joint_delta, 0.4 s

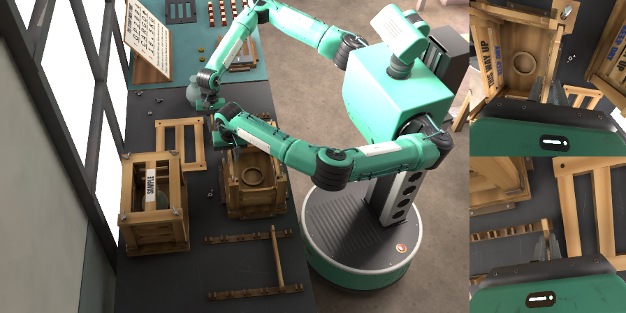R joints 106 55 -120 97 -69 57 -43, 620 -302 51, 9 33 -94, 96 -26 0, 8. L joints 107 8 -104 75 109 -84 -42, 639 -39 174, 0 0 -100, 96 -26 0, 24. Torso joints 542. Base. Camera 980 956 1472, -21 -60 -77, -93 36 -2

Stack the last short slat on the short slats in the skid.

R594509507522515562610492 L527587510602501488516500 B500500500
